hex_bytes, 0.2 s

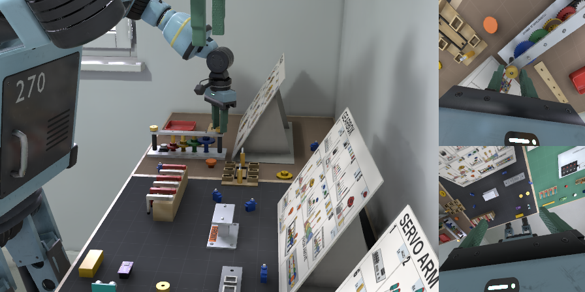R -16 121 857, 0 100 0, -24 0 -97, 110. L 3 503 1523, -1 100 0, -53 -1 85, 34. Base. Camera 600, 0 35 94, 100 0 0

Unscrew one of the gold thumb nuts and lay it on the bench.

8008008008008008000007F88017FF7FF80180DE2D800800800
